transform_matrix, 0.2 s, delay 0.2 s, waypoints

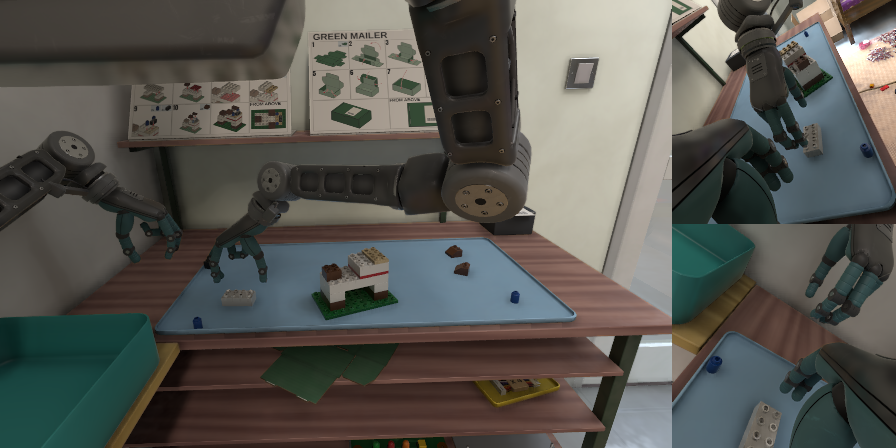R 379 -2 67, 0 0 -100, 19 98 0, 81, tips 15 -2 124, 24 95 126, 6 95 125, -10 40 66. L 380 165 127, 0 0 -100, -30 95 0, 43, tips 15 -18 124, 24 -76 125, 7 -76 125, -10 -40 66. Base. Camera -257 -168 399, 94 -5 -34, -7 -100 -3
right matrix: -0.981 0.193 0.003 0.379 0.193 0.981 -0.004 -0.002 -0.004 -0.004 -1.000 0.067; gripper: 0.081; thumb: 0.015 -0.002 0.124; index: 0.024 0.095 0.126; middle: 0.006 0.095 0.125; ring: -0.010 0.040 0.066
left matrix: -0.953 -0.303 -0.002 0.380 -0.303 0.953 0.002 0.165 0.001 0.003 -1.000 0.127; gripper: 0.043; thumb: 0.015 -0.018 0.124; index: 0.024 -0.076 0.125; middle: 0.007 -0.076 0.125; ring: -0.010 -0.040 0.066
base: 0.000 0.000 0.000

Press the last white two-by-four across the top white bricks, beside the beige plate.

right matrix: -0.992 0.124 0.003 0.378 0.124 0.992 -0.004 0.006 -0.004 -0.004 -1.000 0.056; gripper: 0.082; thumb: 0.015 -0.001 0.124; index: 0.024 0.094 0.126
left matrix: -0.950 -0.311 -0.003 0.379 -0.312 0.950 0.000 0.164 0.003 0.001 -1.000 0.127; index: 0.023 -0.076 0.125
base: -0.001 0.000 0.000
